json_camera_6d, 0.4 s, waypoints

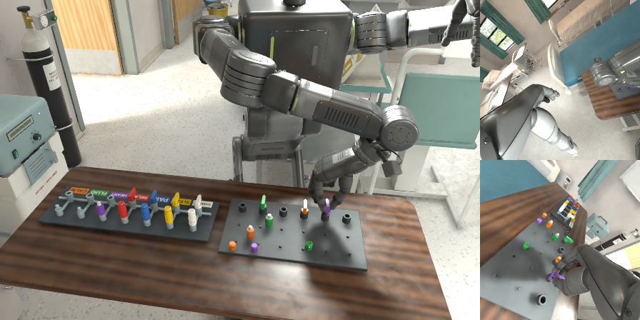R 192 97 833, -1 82 57, -99 -10 13, 3, tips 15 37 124, 25 54 126, 6 55 125, -10 40 63, -21 39 56. L 442 -218 752, 0 82 58, -9 -57 81, 96, tips 15 12 123, 21 -106 124, 4 -106 125, -13 -107 122, -28 -104 102. Base. Camera 1476, 0 -82 -57
{"right": {"position": [0.192, 0.097, 0.833], "rotation": [-0.160, 0.567, -0.808, -0.987, -0.097, 0.127], "gripper": 0.003, "thumb": [0.015, 0.037, 0.124], "index": [0.025, 0.054, 0.126], "middle": [0.006, 0.055, 0.125], "ring": [-0.010, 0.040, 0.063], "little": [-0.021, 0.039, 0.056]}, "left": {"position": [0.442, -0.218, 0.752], "rotation": [-0.996, 0.051, -0.078, -0.093, -0.573, 0.814], "gripper": 0.096, "thumb": [0.015, 0.012, 0.123], "index": [0.021, -0.106, 0.124], "middle": [0.004, -0.106, 0.125], "ring": [-0.013, -0.107, 0.122], "little": [-0.028, -0.104, 0.102]}, "base": [0.000, 0.000, 0.000]}

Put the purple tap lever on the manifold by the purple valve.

{"right": {"position": [0.125, 0.057, 0.811], "rotation": [-0.160, 0.566, -0.809, -0.987, -0.096, 0.128], "gripper": 0.000, "thumb": [0.017, 0.052, 0.119], "index": [0.022, 0.045, 0.123], "middle": [0.006, 0.048, 0.122], "ring": [-0.010, 0.040, 0.058], "little": [-0.021, 0.040, 0.054]}, "left": {"position": [0.442, -0.219, 0.752], "rotation": [-0.996, 0.050, -0.078, -0.093, -0.572, 0.815], "gripper": 0.096, "thumb": [0.015, 0.012, 0.123], "index": [0.021, -0.106, 0.124], "middle": [0.004, -0.106, 0.125], "ring": [-0.013, -0.107, 0.122], "little": [-0.028, -0.104, 0.102]}, "base": [0.000, 0.000, 0.000]}
